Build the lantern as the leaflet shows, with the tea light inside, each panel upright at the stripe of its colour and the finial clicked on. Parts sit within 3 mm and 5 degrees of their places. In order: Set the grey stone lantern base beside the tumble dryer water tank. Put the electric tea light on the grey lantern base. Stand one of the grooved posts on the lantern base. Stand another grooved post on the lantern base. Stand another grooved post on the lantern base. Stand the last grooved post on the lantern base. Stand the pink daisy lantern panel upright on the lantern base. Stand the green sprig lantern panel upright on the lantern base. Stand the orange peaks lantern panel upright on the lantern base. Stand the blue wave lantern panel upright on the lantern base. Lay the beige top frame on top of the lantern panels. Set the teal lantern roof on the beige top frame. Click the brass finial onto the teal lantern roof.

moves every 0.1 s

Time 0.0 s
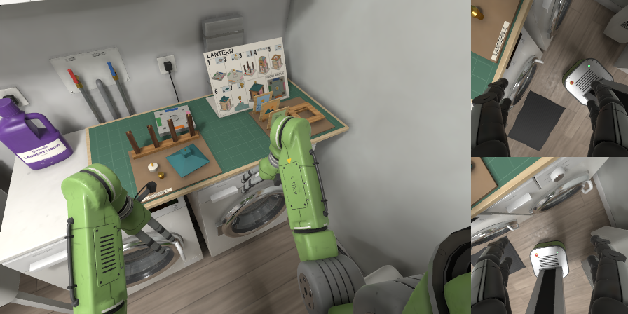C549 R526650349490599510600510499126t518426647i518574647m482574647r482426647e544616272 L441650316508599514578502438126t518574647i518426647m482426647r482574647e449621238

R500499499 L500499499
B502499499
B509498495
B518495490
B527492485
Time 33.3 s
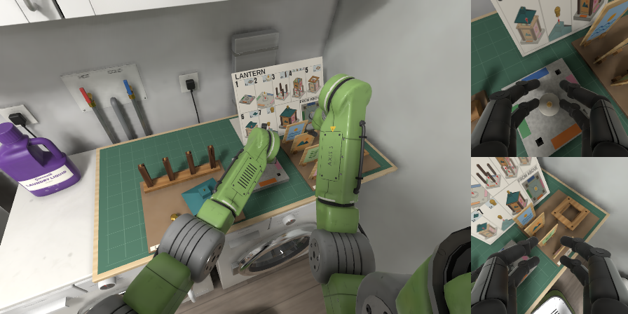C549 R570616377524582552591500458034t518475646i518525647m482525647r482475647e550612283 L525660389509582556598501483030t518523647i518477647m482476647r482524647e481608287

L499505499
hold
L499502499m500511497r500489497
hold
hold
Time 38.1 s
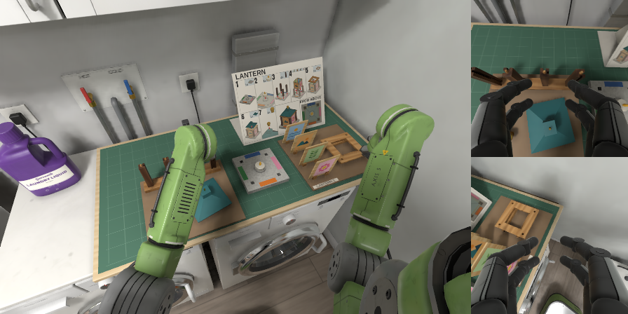C549 R612628362540582540571500429034t518475646i518525647m482525647r482475647e560618277 L467637369480581555594499535055t518536647i518464647m482464646r482535647e459615265

L490506502
L495505502
hold
R499499498 L499500499
hold
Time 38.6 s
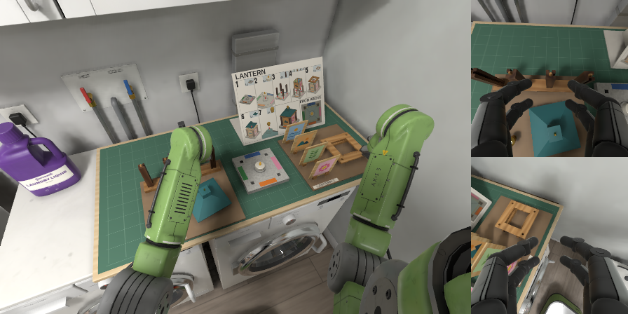C549 R612629362540582540571500429034t518475646i518525647m482525647r482475647e560618277 L464640370479581555593500536055t518536647i518464647m482464646r482535647e459615265

hold
hold
L499505502500499500500t500494500i500506500m500505500r500494500
L499510505t500489500i500511500m500511500r500489500
L497516508t500497499i500504499m500504499r500495499
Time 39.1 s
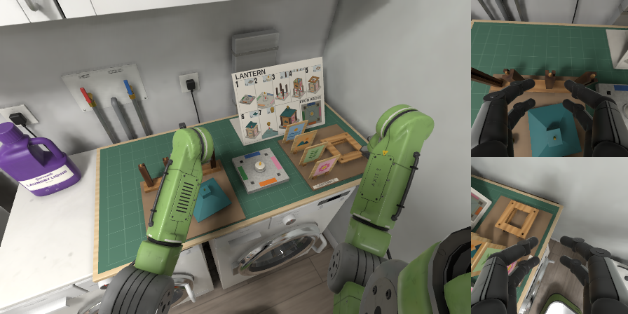C549 R612629362540582540571500429034t518475646i518525647m482525647r482475647e560618277 L464643372479581554593500537041t518529647i518471647m482470646r482529647e459616266

L496518511t500493498i500511498m500512498r500488497
L495516509t500496500i500503500m500503500r500497500
L496511506t500497501i500503501m500503501r500498501
L497507503500500500500t500500501i500501501m500501501r500499501
L498502501t500494499i500510498m500510498r500490498
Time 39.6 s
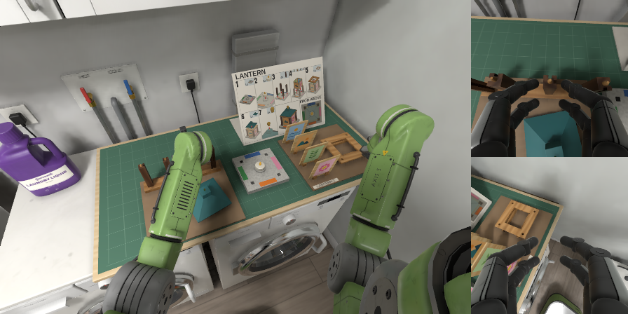C549 R612628361540582540571500429034t518475646i518525647m482525647r482475647e560618277 L462650376479581554593500537033t518525646i518476646m482476646r482524646e459618269

L499500500t500499500i500501500m500500501r500501500
Li500498500r500503500
Li500495501m500495501r500505501
Lm500498500
Lt500498500i500502500m500504499r500498500
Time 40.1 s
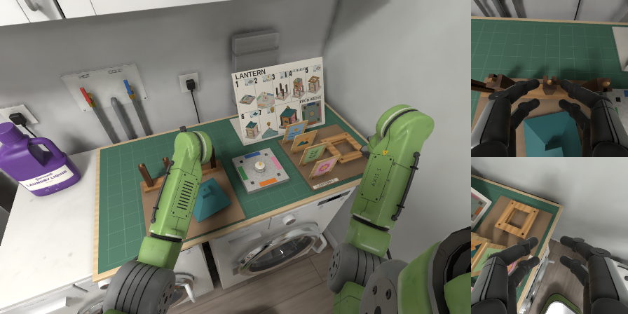C549 R612629361540582540571500429034t518475646i518525647m482525647r482475647e560618277 L462650376479581554593500537032t518524646i518476646m482476647r482524646e459618269

Lt500492500i500508500m500510500r500492500
Lt500488500i500511500m500512500r500489500
Lt500497500i500502500m500501500r500498500
Lt500493497i500510496m500510496r500490496
Lt500485493i500523490m500521490r500479490
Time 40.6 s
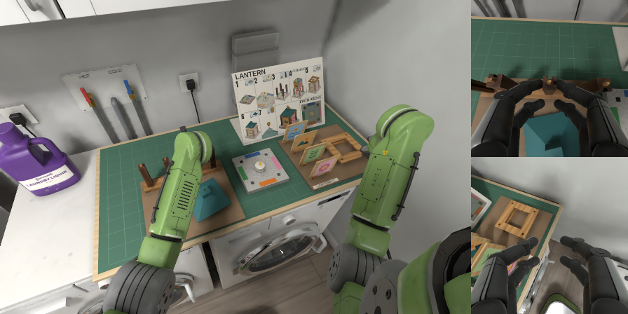C549 R612629361540582540571500429034t518475646i518525647m482525647r482475647e560618277 L462650376479581554593500537015t518515646i518484646m482488645r482513644e459618269

Lt500477488i500533482m500532482r500469483
Li500532483m500524486
Lt500476488i500532483m500522487r500478488
Lt500477489
hold
hold
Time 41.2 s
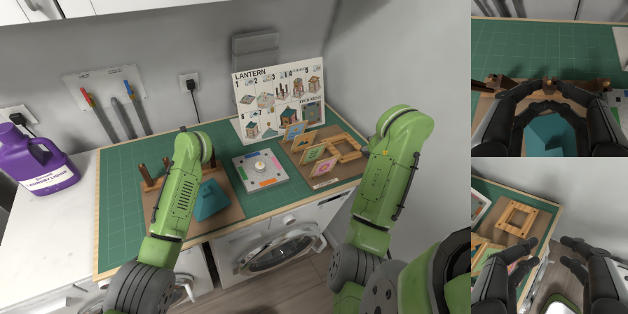C549 R612629361540582540571500429034t518475646i518525647m482525647r482475647e560618277 L462650376479581554593500537013t518514645i518485645m482495642r482505642e459618269

L499494498
L500487498
L502483498
L506482498
L515485496
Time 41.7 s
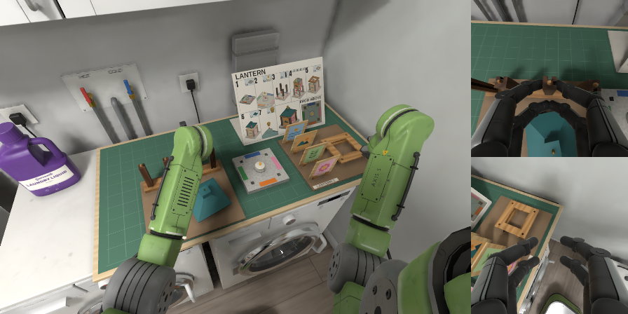C549 R612628361540582540571500429034t518475646i518525647m482525647r482475647e560618277 L464644376479581554593500537013t518514645i518485645m482495642r482505642e459615270

Re500501501 L525487494e510490501
L537491491
L545493489
L549496488
L550496489
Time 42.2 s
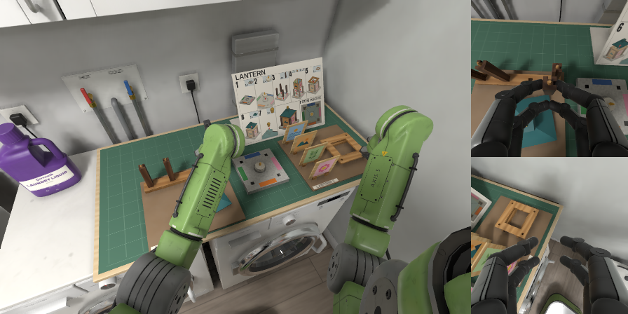C549 R612629361540582540571500429034t518475646i518525647m482525647r482475647e560619277 L484640372478581554593500537013t518514645i518485645m482495642r482505642e467612270

R499499499 L550497489
L550497488500501499500
L548498488
L544500489
L536503491
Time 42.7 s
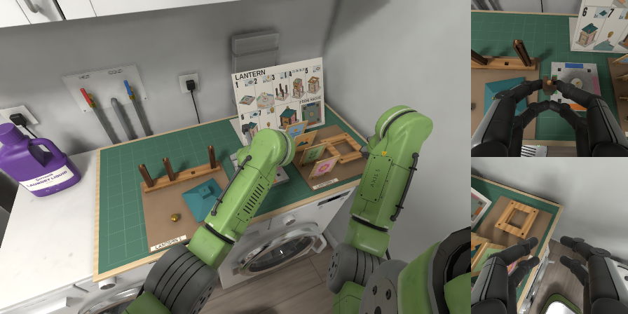C549 R612629362540582540571500429034t518475646i518525647m482525647r482475647e560619277 L510640366479581554593500536013t518514645i518485645m482495642r482505642e479609272

L527506493
L515509496
L506511497
L501508498
L499504498
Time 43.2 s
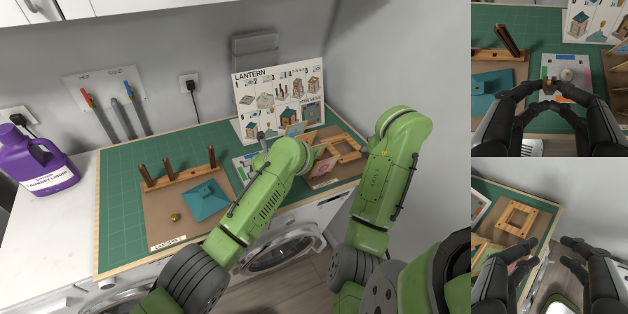C549 R612629361540582540571500429034t518475646i518525647m482525647r482475647e560619277 L519644364479581554593500536013t518514645i518485645m482495642r482505642e483609272

L499502499
L499502499
L499501499
L499501499
hold
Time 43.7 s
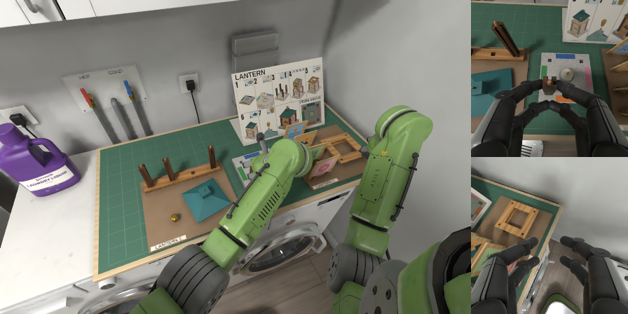C549 R612629362540582540571500429034t518475646i518525647m482525647r482475647e560619277 L518646365479581554593500536013t518514645i518485645m482495642r482505642e483610272

hold
hold
L499500499
L499502499500499500500
L499504500499499500500
L499504500499499500500
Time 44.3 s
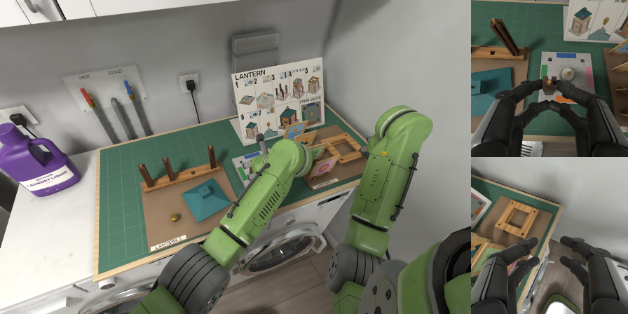C549 R612629362540582540571500429034t518475646i518525647m482525647r482475647e560619277 L518647365479582553593500537013t518514645i518485645m482495642r482505642e483610273

L499504499
L499504498
L499504498
L499505499
L499505499
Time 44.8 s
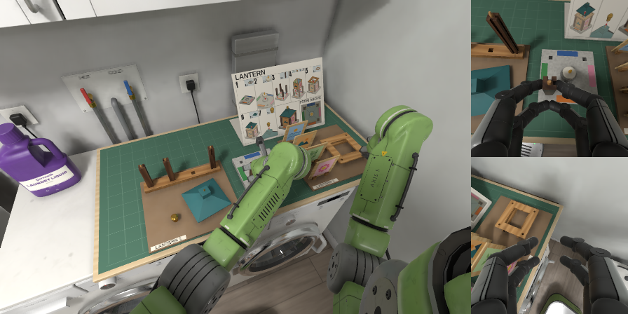C549 R612629362540582540571500429034t518475646i518525647m482525647r482475647e560619277 L518650365478582553593500537013t518514645i518485645m482495642r482505642e483611273

L499504499i500533482
L499503499
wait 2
L499499498
hold
Rt500494500i500506500m500506500r500495500 Lt500488495i500518492m500512494r500489494
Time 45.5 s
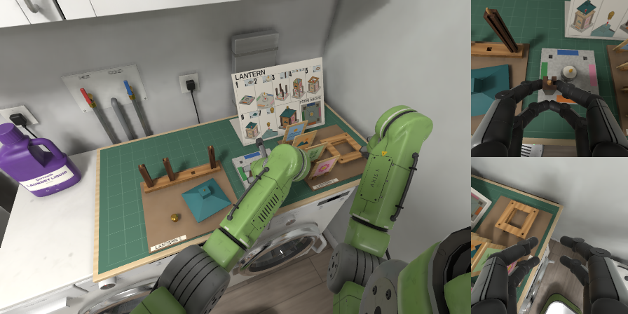C549 R612629362540582540571500429034t518475646i518525647m482525647r482475647e560619277 L518651365479582553593500537013t518514645i518485645m482495642r482505642e483611272

Rt500493500i500507500m500507500r500493500 Lt499500500i500501500m500501500r500499500
Rt500494500 L499498499t500501500i500499500m500499500r500501500
Lt500501500i500499500m500499500r500501500
L499494499t500501500i500499500m500499500r500501500
L499489499t500502500i500498500m500498500r500502500
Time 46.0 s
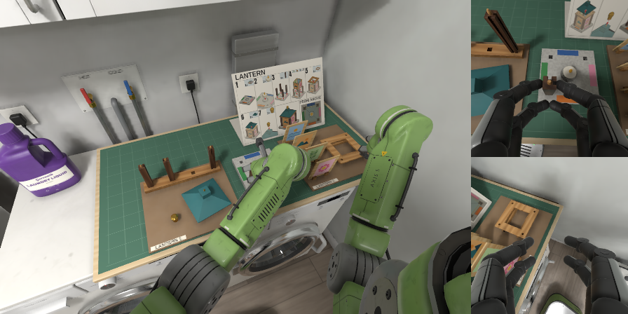C549 R612629362540582540571500429048t518468646i518532647m482532647r482468647e560619277 L518650365478582553593500537018t518517646i518482646m482493643r482508643e483611273

L498481498t500510500i500491500m500487502r500513502
L496472498t501515500i500485500m500479503r500520503
L489466496500499500500m500479503r500521503
L478464494500497500500t500507500m500485502
R496499499 L467467492500496500500r500508501
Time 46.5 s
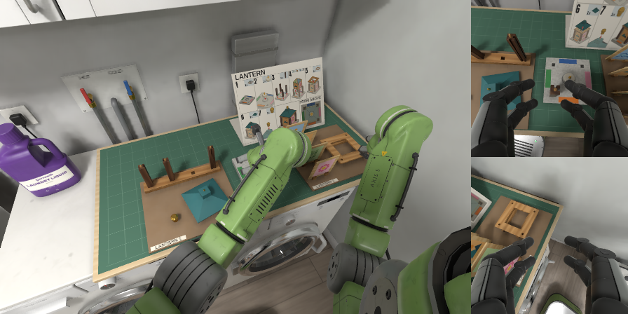C549 R612629361540582540571500429048t518468646i518532647m482532647r482468647e559619277 L514636364478582553592500539047t519532646i518468646m482471646r482529646e481606272

R490499499 L458471490500495500500
R481499500500499499500 L452477489500494500500
R474500501500498499500 L449483488499493501500m500499500
R466501502500495500500 L447488488499493501500r500501500
R458501503500490500500e494501497 L446491488500493501500e480509491
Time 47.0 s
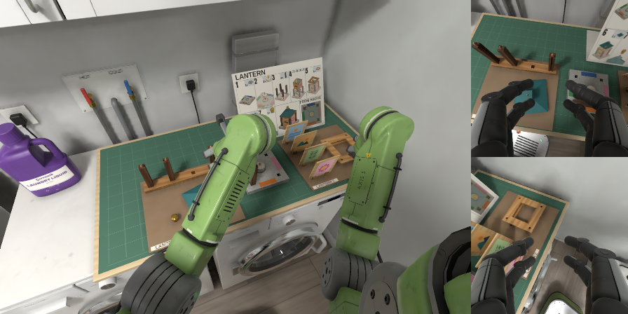C549 R602630363539582542573500432048t518468646i518532647m482532647r482468647e556620275 L489625359473582551588499548049t518533646i518467646m482468647r482532646e470606266

R452502503500487500500e487502488 L446494488500493501500e481513491
R449502503501486500500e488503488 L446496488499493501500
R448501503501485501500 L446497487499494500500
R448502504500484501500 L446499487500494500500
R448502504500484500500 L446500488500493501500
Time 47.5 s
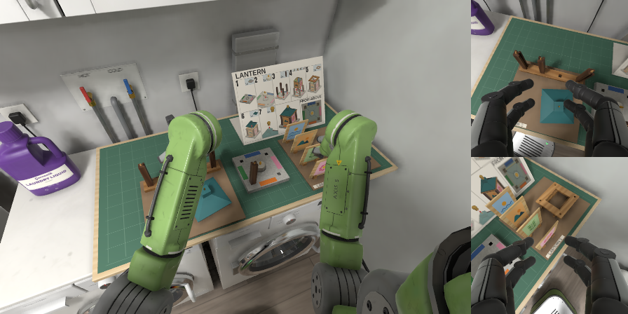C549 R575630365527582551588500453048t518468646i518532647m482532647r482468647e550621270 L461621353468582548582499557049t518533646i518467646m482467647r482533646e459610260

R449502504500485500500 L446501488499493501500
R449503504500485501500 L446501488499493501500
R449503504500484501500 L446501487500493501500
R449502504500484501500 L447501487500493501500
R449501504500485501500 L448500488500494501500
